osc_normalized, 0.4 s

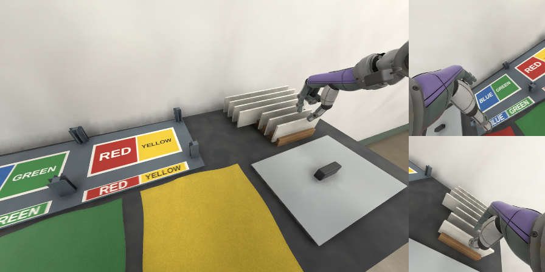R 463 -416 100, 12 0 -99, 99 2 12, 13, tips 15 26 125, 16 63 126, 6 44 75, -10 40 67. L 470 360 228, 0 0 -100, -100 0 0, 96, tips 15 12 123, 21 -106 124, 4 -106 125, -12 -107 122. Base. Head -20 41. Camera 212 -29 334, 71 -26 -66, -34 -94 0

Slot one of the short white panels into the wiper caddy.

[0.000, 0.000, -0.006, 0.000, 0.000, 0.000, 1.00, 0.002, 0.050, -0.021, 0.007, -0.067, -0.021, 0.001, 0.004, -0.009, 0.002, 0.002, -0.014, 0.000, 0.000, 0.000, 0.000, 0.000, 0.000, -1.00, 0.000, 0.000, 0.000, 0.000, 0.000, 0.000, 0.000, 0.000, 0.000, 0.000, 0.000, 0.000, 0.000, 0.000, 0.000, 0.000, 0.000]
